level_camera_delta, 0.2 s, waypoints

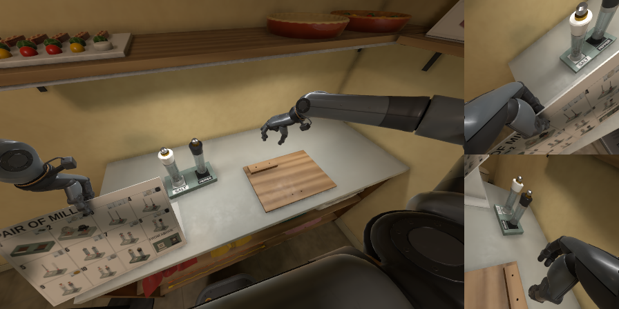R 177 448 508, 0 100 1, -87 0 49, 50, tips 17 14 124, 27 80 125, 6 80 124, -13 40 67. L -420 438 196, 20 87 -46, 35 -50 -79, 0, tips 17 -36 123, 24 -50 125, 6 -51 124, -13 -51 121. Base. Head -16 47. Camera 684, 0 73 68, 100 0 0

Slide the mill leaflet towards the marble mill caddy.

R501500501500502500501t500501500i500500500m500500500r500500499 L540500520500499500501t502482493i499511495m500503498r500503498 B500500500
